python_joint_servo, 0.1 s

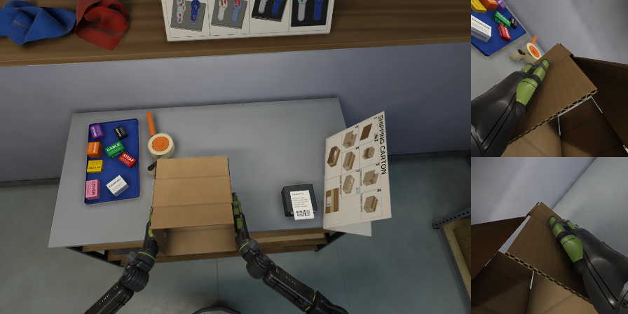R joints 27 43 -45 117 1 -35 144, 540 -87 171, 46 88 -12, 86 -48 -19, 30, tips 57 104 74, 27 143 97, 5 153 102, -18 144 98, -40 123 85. L joints 27 37 -44 118 0 -40 142, 538 61 186, 47 -88 -9, -85 -48 20, 29, tips 56 -105 73, 26 -144 96, 4 -154 102, -19 -145 97, -40 -123 85. Torso joints 457. Base. Camera 244 -113 1237, 44 -5 -90, -9 -100 1
right.servo_j([0.478, 0.754, -0.791, 2.038, 0.015, -0.618, 2.514])
right.gripper.move(0.030)
right.move_thumb(0.057, 0.104, 0.074)
right.move_index(0.027, 0.143, 0.097)
right.move_middle(0.005, 0.153, 0.102)
right.move_ring(-0.018, 0.144, 0.098)
right.move_little(-0.040, 0.123, 0.085)
left.servo_j([0.467, 0.653, -0.760, 2.059, -0.002, -0.695, 2.481])
left.gripper.move(0.029)
left.move_thumb(0.056, -0.105, 0.073)
left.move_index(0.026, -0.144, 0.096)
left.move_middle(0.004, -0.154, 0.102)
left.move_ring(-0.019, -0.145, 0.097)
left.move_little(-0.040, -0.123, 0.085)
torso.move(0.457)
base.move(0.000, 0.000, 0.000)

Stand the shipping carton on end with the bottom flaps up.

right.servo_j([0.520, 0.761, -0.805, 2.057, 0.075, -0.655, 2.499])
right.move_thumb(0.058, 0.102, 0.075)
right.move_middle(0.004, 0.153, 0.102)
right.move_ring(-0.018, 0.144, 0.097)
left.servo_j([0.493, 0.661, -0.780, 2.063, 0.039, -0.714, 2.466])
left.gripper.move(0.030)
left.move_thumb(0.056, -0.104, 0.075)
left.move_index(0.027, -0.143, 0.097)
left.move_middle(0.004, -0.153, 0.102)
left.move_ring(-0.019, -0.144, 0.098)
